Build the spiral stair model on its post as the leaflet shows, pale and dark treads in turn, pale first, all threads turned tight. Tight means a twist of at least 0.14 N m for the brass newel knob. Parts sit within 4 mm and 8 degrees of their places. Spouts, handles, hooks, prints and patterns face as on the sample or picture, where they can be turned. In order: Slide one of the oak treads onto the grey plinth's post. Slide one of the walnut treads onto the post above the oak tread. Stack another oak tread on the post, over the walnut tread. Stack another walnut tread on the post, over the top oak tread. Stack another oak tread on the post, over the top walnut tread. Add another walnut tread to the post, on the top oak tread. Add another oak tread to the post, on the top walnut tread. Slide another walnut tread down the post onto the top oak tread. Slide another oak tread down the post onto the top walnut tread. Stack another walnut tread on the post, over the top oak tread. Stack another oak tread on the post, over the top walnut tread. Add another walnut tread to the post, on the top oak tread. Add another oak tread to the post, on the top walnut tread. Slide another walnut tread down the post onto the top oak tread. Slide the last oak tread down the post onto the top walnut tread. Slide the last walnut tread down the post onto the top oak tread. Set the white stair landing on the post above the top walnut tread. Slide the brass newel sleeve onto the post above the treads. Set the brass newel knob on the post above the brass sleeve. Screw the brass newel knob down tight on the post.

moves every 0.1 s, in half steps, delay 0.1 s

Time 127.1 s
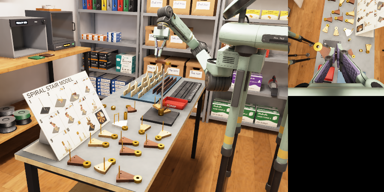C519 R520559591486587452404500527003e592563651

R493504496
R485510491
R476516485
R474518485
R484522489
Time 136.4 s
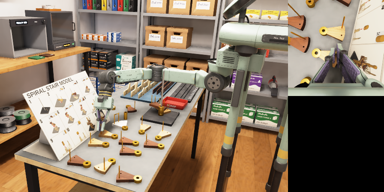C519 R452637516493587451401500513003e520592610

R502472502
R514458511
R530448524500502500500
R545436540
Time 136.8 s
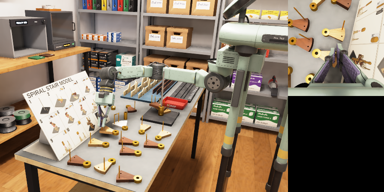C519 R454630518493587451401500514003e521589611

R553428549
R557424552
R555426554
R553426553
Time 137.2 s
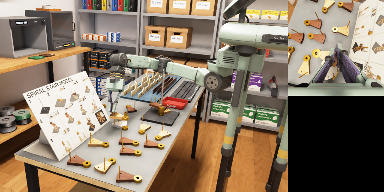C519 R467613530492587451401499515003e531580625

R554424556
R554422558
R551422559498500498500
R547424558
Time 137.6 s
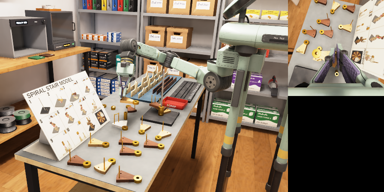C519 R479596542492587451401499515003e542574634

R547424558500502498500
R549424559
R551424561500502498500
R551428561500502498500
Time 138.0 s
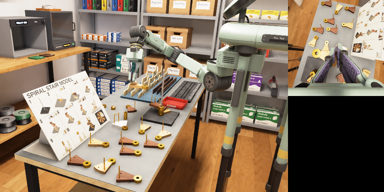C519 R490580555491587451401500516003e553568640

R553428562500504498500
R555430560
R556436558498502500500
R547448550498502500500
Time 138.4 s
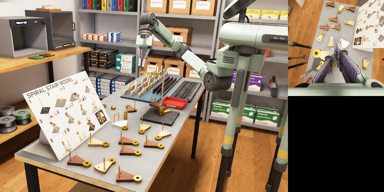C519 R501566568490587451402500519003e565564645

R539458540500502498500
R527472528
R517486518
R507494507
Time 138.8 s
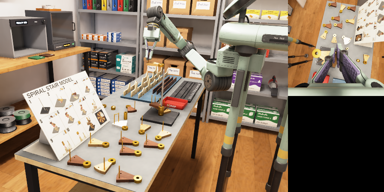C519 R508559574490587452402500520003e570562647

R502498502
hold
hold
R504504509500502500500
R510508520
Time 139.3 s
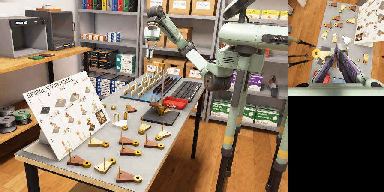C519 R508559575490587452402500520003e571563647

R516514530498502498500
R518518534e538510514
R511522525500502498500e539500510
R506522509500502498500e529502508
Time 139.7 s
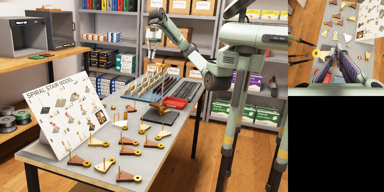C519 R511563581490587451402501522003e578565650

R504522503e517506505
R500522502
R500518502
R500514500
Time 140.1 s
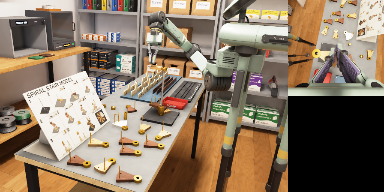C519 R512568582490587451402502522003e581567651

hold
hold
hold
R500510500
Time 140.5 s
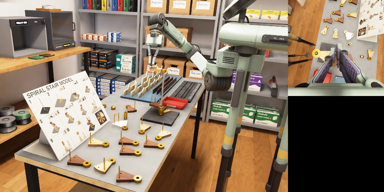C519 R512569582490587451402502522003e581567651

R500526500
R500548500
R500564500
R500574500
